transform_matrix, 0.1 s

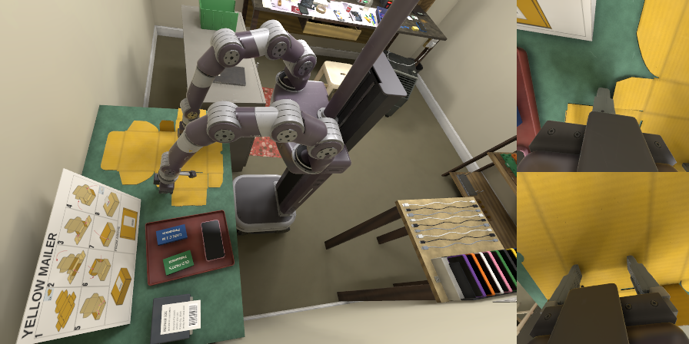R 470 -72 15, 0 0 -100, 100 1 0, 86. L 573 172 19, 21 0 -98, -1 -100 0, 0. Base. Camera 429 593 946, -24 -47 -85, -97 11 21
right matrix: -0.011 1.000 0.001 0.470 1.000 0.011 0.001 -0.072 0.001 0.001 -1.000 0.015; gripper: 0.086
left matrix: 0.977 -0.008 0.215 0.573 -0.007 -1.000 -0.003 0.172 0.215 0.001 -0.977 0.019; gripper: 0.000
base: 0.000 0.000 0.000

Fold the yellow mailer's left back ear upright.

right matrix: -0.006 1.000 0.004 0.469 1.000 0.006 0.002 -0.072 0.002 0.004 -1.000 0.010
left matrix: 0.977 -0.008 0.214 0.573 -0.007 -1.000 -0.003 0.169 0.214 0.002 -0.977 0.018
